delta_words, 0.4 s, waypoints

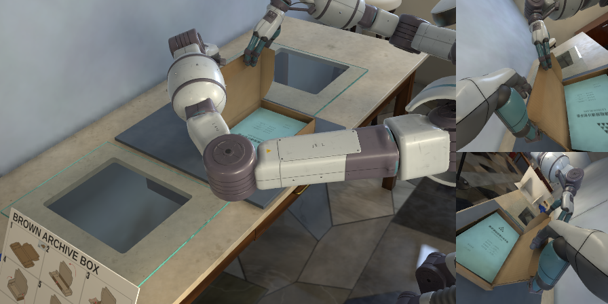R 71 828 1690, -27 95 12, -58 -6 -81, 79, tips 6 6 151, 29 99 154, 15 112 154. L -94 819 1525, -2 97 26, -23 25 -94, 87, tips 15 0 152, 30 -108 155, 6 -109 155. Base. Camera 1102, -2 59 81, 100 4 0

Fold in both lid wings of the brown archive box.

R left 6 down 1 near 3 tipnear 1 cw 4 tipleft 1 close 8t516505503i500507501m491504501 L right 3 down 2 away 2 ccw 1 close 21t514484501i500501500m500501500 B500500500
